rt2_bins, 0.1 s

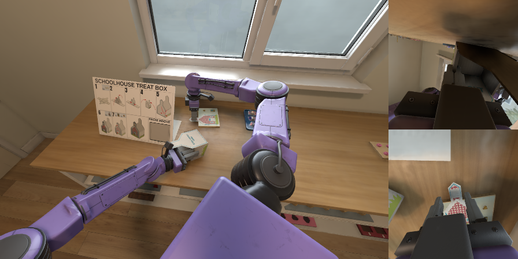R 482 -527 59, 0 0 -100, 63 -77 0, 49. L 316 -332 68, -33 -91 -25, 94 -34 0, 6. Base. Head -51 49. Camera 99 -60 622, 42 -51 -75, -77 -63 0

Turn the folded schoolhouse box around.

0 128 126 123 128 128 126 122 128 128 128 128 128 128 255 128 128 128 128 128
